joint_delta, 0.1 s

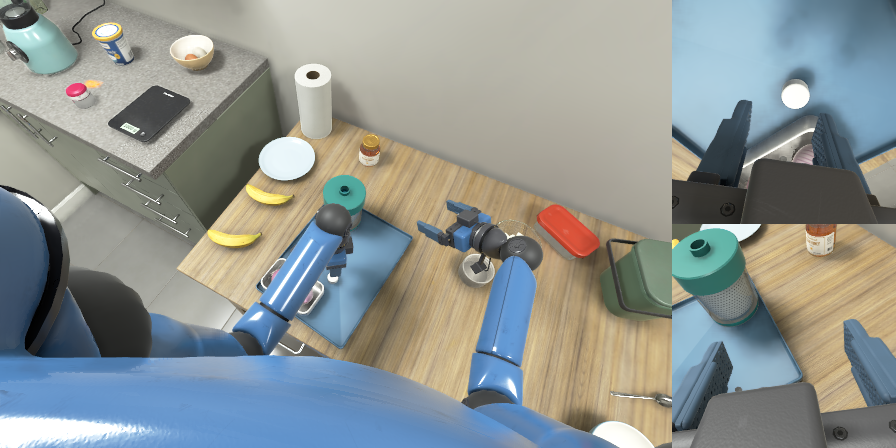R joints 8 4 93 54 -68 -68, 575 -118 201, 54 68 -50, 78 -62 0, 94. L joints -17 1 98 0 -99 -50, 426 114 99, 0 1 -100, -92 -40 0, 52. Torso joints 768. Base. Camera 94 17 917, 48 13 -87, 26 -97 0

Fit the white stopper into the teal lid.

L495481492504529585500 B500500500
